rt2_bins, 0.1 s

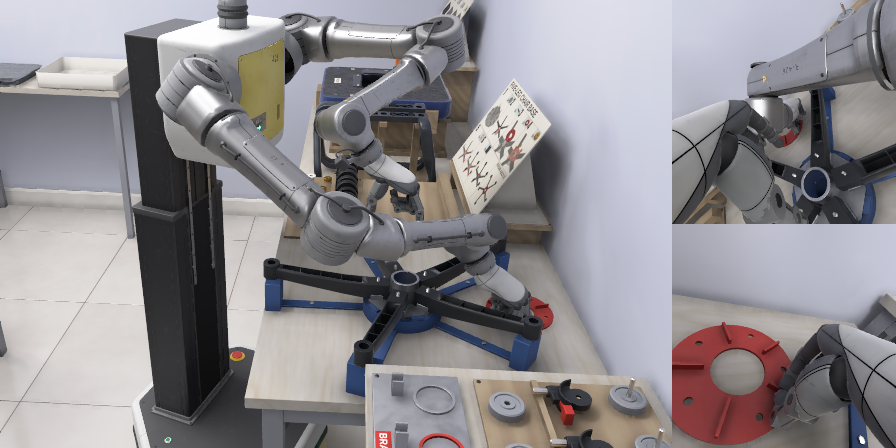R 728 -42 786, 4 17 -98, 97 -26 0, 0, tips 19 44 122, 20 58 123, 7 49 68, -11 46 60. L 478 -113 1004, -1 7 -100, -98 -22 -1, 55, tips 11 -2 134, 17 -100 136, 6 -47 80, -11 -44 71. Base. Camera 778 -1290 1620, -30 84 -46, 93 36 4

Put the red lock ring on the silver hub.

0 128 128 128 128 128 128 254 128 128 128 128 128 128 128 128 128 128 128 128 128 146 128 126 128 118 148 128 125 126 128 131 125 128 128 128 128 128 128 128 128 128
